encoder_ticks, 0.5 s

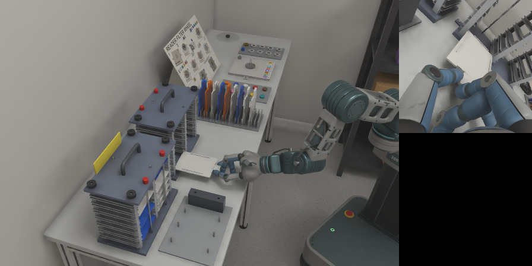R joints 20 -3 60 108 50 -36 144, 643 -415 38, 48 -79 -39, -86 -52 -1, 22, tips 0 -18 159, -8 0 142, 0 23 157, 23 0 98. Torso joints 577. Base. Camera 1333 257 951, -52 -59 -62, -75 66 1
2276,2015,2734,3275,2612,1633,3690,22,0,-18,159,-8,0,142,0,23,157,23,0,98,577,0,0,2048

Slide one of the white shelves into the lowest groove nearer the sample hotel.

2366,2001,2796,3035,2472,1712,3486,8,0,-4,152,0,0,150,0,2,146,23,0,98,577,0,0,2048
